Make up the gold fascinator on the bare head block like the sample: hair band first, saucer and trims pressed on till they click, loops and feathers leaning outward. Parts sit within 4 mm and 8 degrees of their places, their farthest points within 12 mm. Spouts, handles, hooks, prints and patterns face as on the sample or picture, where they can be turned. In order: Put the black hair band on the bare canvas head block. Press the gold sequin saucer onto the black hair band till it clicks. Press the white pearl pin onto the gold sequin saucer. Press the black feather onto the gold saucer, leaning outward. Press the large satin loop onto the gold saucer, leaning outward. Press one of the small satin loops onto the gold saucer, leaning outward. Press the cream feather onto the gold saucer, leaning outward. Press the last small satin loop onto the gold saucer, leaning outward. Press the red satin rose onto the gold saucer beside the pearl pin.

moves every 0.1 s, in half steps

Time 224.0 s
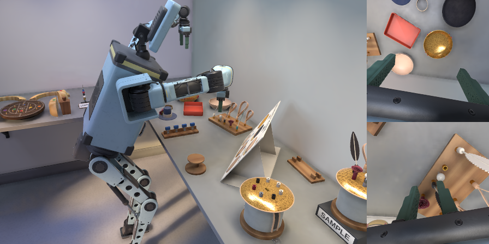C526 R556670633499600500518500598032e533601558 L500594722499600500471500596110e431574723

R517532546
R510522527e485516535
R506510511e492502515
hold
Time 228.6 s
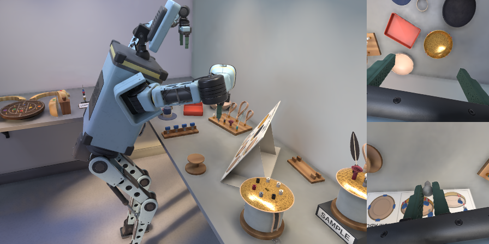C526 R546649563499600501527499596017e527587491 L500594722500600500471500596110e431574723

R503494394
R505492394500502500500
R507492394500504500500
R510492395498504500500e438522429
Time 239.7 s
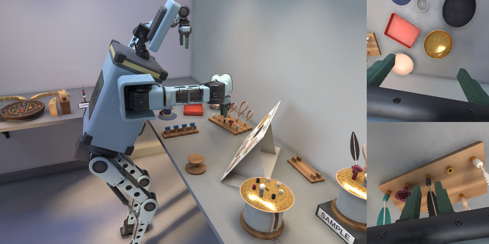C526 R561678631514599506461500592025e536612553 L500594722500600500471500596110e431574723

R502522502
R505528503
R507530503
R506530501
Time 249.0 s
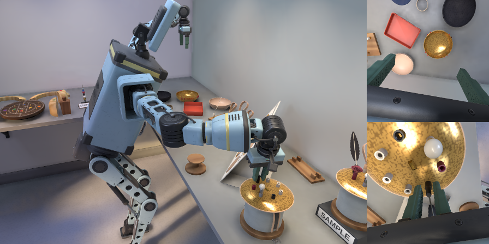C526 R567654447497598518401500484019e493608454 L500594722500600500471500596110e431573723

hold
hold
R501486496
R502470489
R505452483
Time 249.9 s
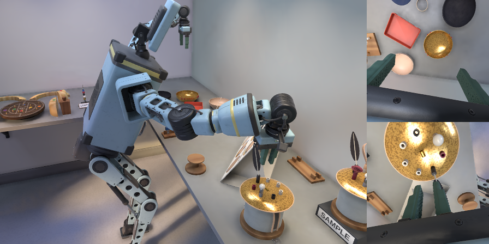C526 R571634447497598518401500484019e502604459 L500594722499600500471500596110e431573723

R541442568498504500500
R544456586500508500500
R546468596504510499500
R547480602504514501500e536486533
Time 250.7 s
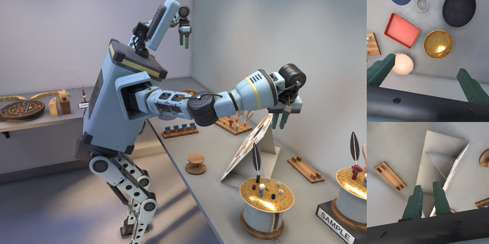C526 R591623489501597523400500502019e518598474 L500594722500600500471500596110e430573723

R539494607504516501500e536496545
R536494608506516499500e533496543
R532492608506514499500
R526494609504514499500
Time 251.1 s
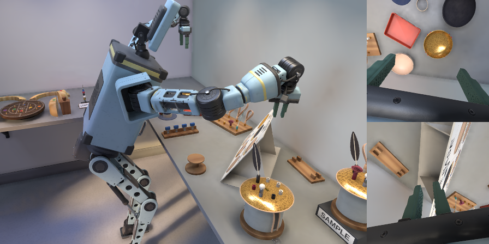C526 R598622512503596526401500513019e525597484 L500594722500600500471500596110e431573723

R522496612504516499507
R518494613506516499500
R512494614506514499500
R508494612504514499500e519490545
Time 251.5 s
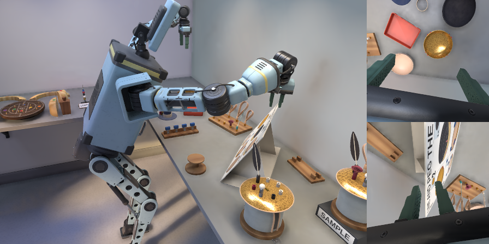C526 R602621537507595529403499524026e531598494 L500594722499600500471500596110e431573723

R504494613504516499500
R500492613506516499500
R496494612506514497500
R492496613504514497500
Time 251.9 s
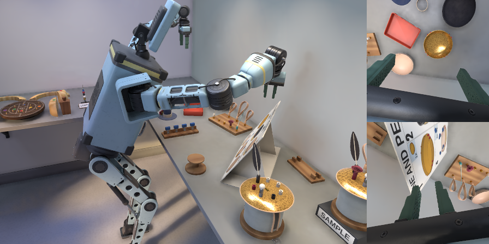C526 R602620559510595531406499534026e535596505 L500594722499600500471500596110e431573723

R487494611506516499500
R481494610506516499500e510492549
R479496611504514497500e506488552
R477500611504514497500
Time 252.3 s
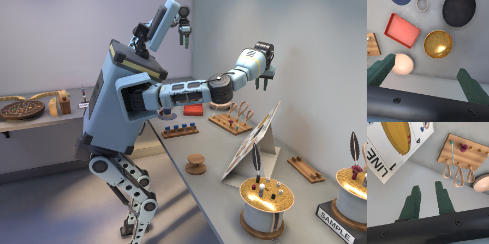C526 R598618586516593533411499545026e537595516 L500594722500600500471500596110e431573723

R477512609506514497500
R478526605504514499500
R478534603504512499500
R477548599e501516559
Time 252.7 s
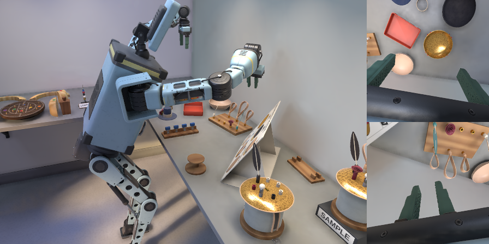C526 R593625609519592534416498554026e538597530 L500594722499600500471500596110e431573723

R478560591502504498500e501520555
R478572580e500530551
R479580574502500500500e497536545
R482590564
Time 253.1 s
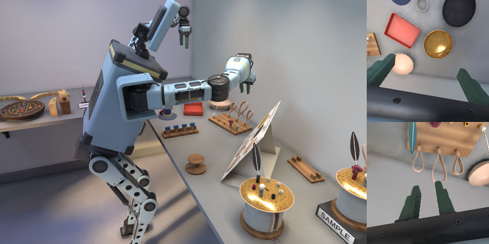C526 R588641626520592534416498555026e538602541 L500594722500600500471500596110e431573723

R483596555
R483600547
R486602541
R487602532
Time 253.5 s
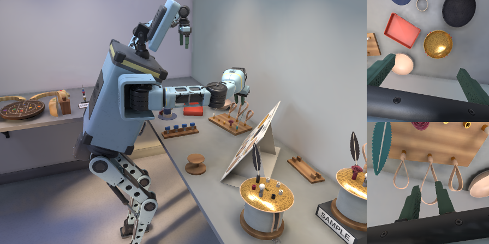C526 R584663636520592534416498554026e536614549 L500594722499600500471500596110e431573723

R488600526e491546522
R493576517e492532515
R495548509
R499520504
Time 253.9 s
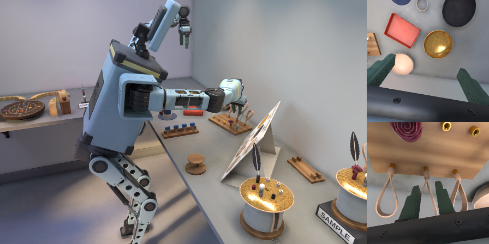C526 R583677639520592534416498554026e535621553 L500594722500600500471500596110e431573723

hold
R500500500
hold
R500502500
R502512500500502502500
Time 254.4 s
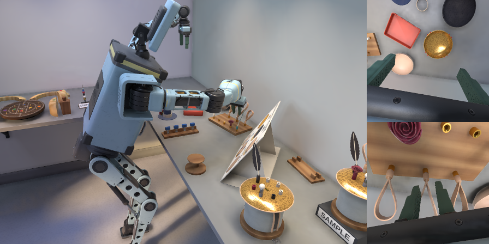C526 R583678639520592534416498555026e535622553 L500594722499600500471500596110e431573723

R504522501500504502500
R505530503
R503532506
R503530506
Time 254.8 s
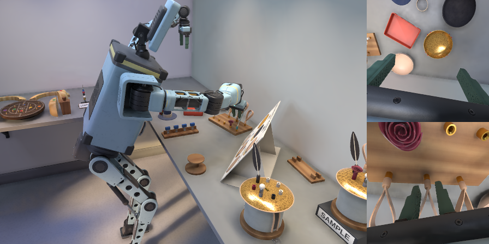C526 R583684640520592533417498556026e533625555 L500594722499600500471500596110e431573723

R503522506
R502516502
R502508502
R500504502
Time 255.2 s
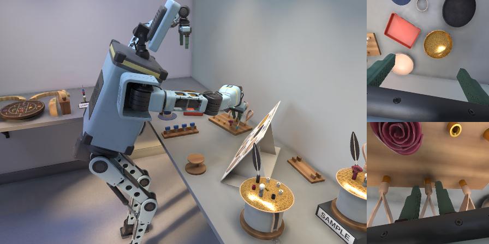C526 R584687640520592533417498556026e532627557 L500594722499600500471500596110e431573723

hold
hold
R500500500500500500474
hold
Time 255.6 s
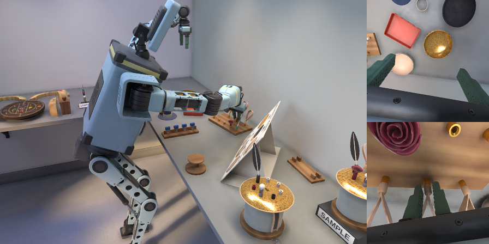C526 R584688641520592533417498556012e532627557 L500594722499600500471500596110e431573723

hold
hold
R500498500
R500492500
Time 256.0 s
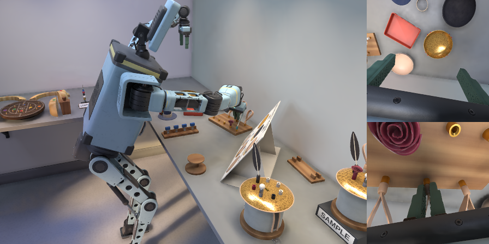C526 R584687641520592533417498556008e532627557 L500594722499600500471500596110e431573723

R500482500
R500470498
R500466498
R500478500
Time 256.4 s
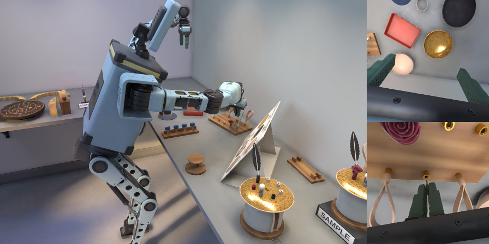C526 R584681641520592534417498556006e533625556 L500594722500600500471500596110e431573723

hold
hold
hold
R496484490
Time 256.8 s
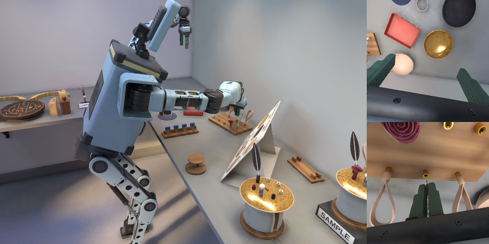C526 R584681641520592533417498556005e533624556 L500594722499600500471500596110e431573723

R491468479e515480465
R486444462e521468442
R481430444e522464425
R479422430e518464412
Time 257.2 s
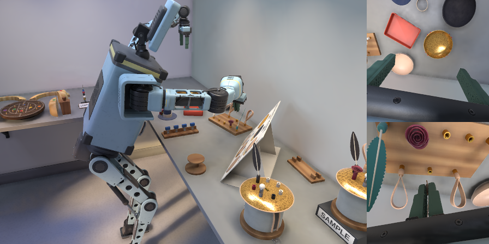C526 R581668631521592534417498556005e537618544 L500594722500600500471500596110e431573723

R479424420500502502500e514464411
R482432412498504502500
R485438407498504500500
R486444403500506500500
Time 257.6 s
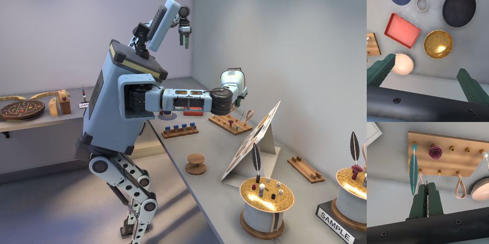C526 R577653613522592533419498558005e539612525 L500594722499600500471500596110e431573723

R488452399500506500500
R491458394500506500500e483480404
R493462392500506500500e474482401
R493466392500506500500e468488404
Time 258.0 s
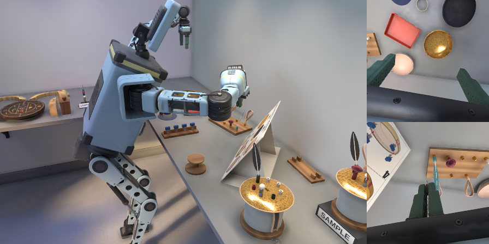C526 R575644590524591533422499562005e535608504 L500594722500600500471500596110e431573723

R495468391500506500500e463488409
R497472391500506500500
R499468393500506500500
R501472392500506500500
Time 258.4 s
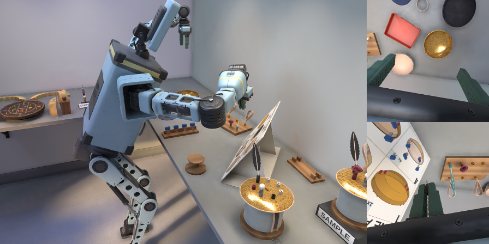C526 R575637566526591532424499566005e527606485 L500594722500600500471500596110e431573723

R505470392500506500500
R507470394500506500500
R509468393500506500500
R511468393500508498500
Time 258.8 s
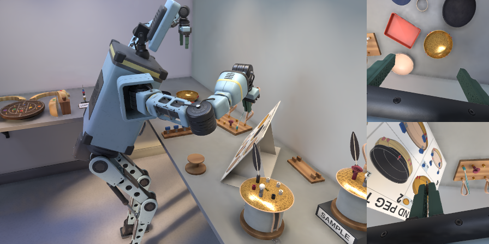C526 R576631545528591531427499569005e516606471 L500594722500600500471500596110e431573723

R511468395e452490455
R513468395500506498500
R517468392500508500500
R520468396500506500500
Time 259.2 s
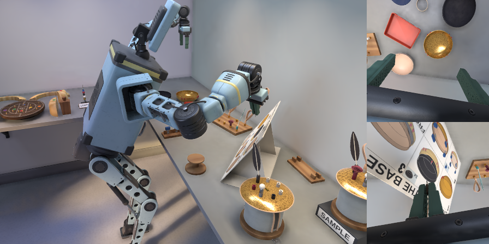C526 R580623519530591530431499572005e506605462 L500594722500600500471500596110e431574723

R522470395498504498500
R519476394498504498500
R517484390
R515494390
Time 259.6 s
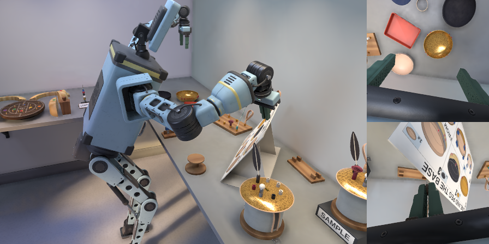C526 R583619495531591528432500574005e501605459 L500594722500600500471500596110e431574723

R513506391
R511518391
R507528394
R502540396
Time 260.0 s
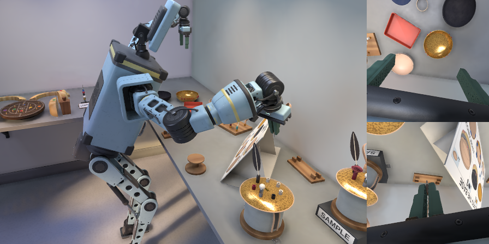C526 R585624472531591528433500574005e498606456 L500594722500600500471500596110e431574723

R500550401
R497560405
R496564412502500498500
R493568418
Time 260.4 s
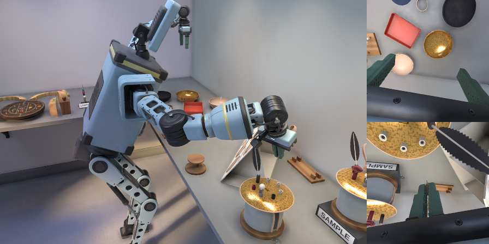C526 R584637451532590529432501574005e495607455 L500594722500600500471500596110e431574723

R492568426
R493554446
R497536466
R497518484
